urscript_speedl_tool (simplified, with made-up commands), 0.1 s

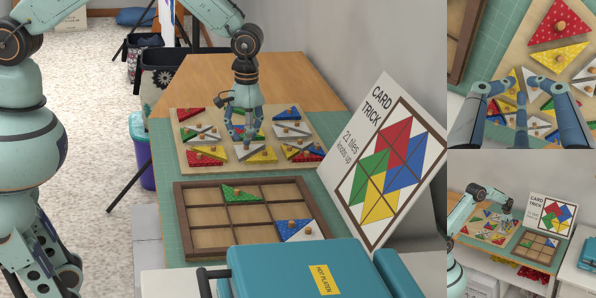R 67 767 1726, 1 100 -1, -18 1 98, 23, tips 0 -20 147, 17 10 146, -17 10 147. Base. Camera 842, 1 42 91, 100 -2 0

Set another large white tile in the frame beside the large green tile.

speedl(in_tool([-0.032, 0.116, 0.010, -0.01, -0.01, 0.05]), a=5)
rq_move(214)
set_thumb([0.000, 0.000, 0.000])
set_index([0.000, 0.000, 0.000])
set_middle([0.000, 0.000, 0.000])
set_base([0.000, 0.000, 0.00])
